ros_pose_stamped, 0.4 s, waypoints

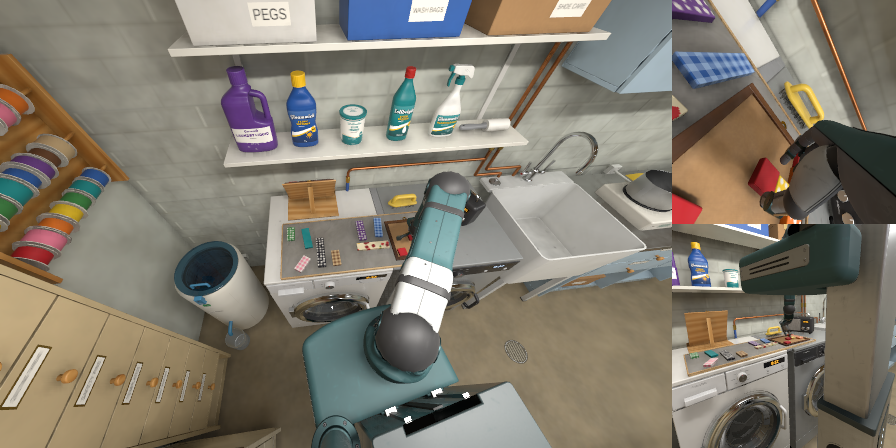R 515 -396 48, -10 -31 -95, 95 -31 0, 28, tips 16 17 124, 15 77 126, 6 44 74. Base. Camera 12 151 958, 58 -17 -79, -28 -96 0
pose: {position: {x: 0.5146, y: -0.3963, z: 0.0478}, orientation: {x: 0.797, y: 0.581, z: -0.130, w: 0.097}}
gripper: {position: 0.0277}
thumb: {thumb_x: 0.0156, thumb_y: 0.0175, thumb_z: 0.1242}
index: {index_x: 0.0151, index_y: 0.0768, index_z: 0.1257}
middle: {middle_x: 0.0064, middle_y: 0.0436, middle_z: 0.0739}
base: {forward: 0.0000, left: 0.0000, turn_left: 0.000}

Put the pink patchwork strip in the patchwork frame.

pose: {position: {x: 0.5151, y: -0.3772, z: 0.0612}, orientation: {x: 0.789, y: 0.592, z: -0.129, w: 0.099}}
gripper: {position: 0.0292}
thumb: {thumb_x: 0.0146, thumb_y: 0.0165, thumb_z: 0.1242}
index: {index_x: 0.0151, index_y: 0.0770, index_z: 0.1258}
middle: {middle_x: 0.0064, middle_y: 0.0436, middle_z: 0.0740}
base: {forward: 0.0000, left: 0.0000, turn_left: -0.001}
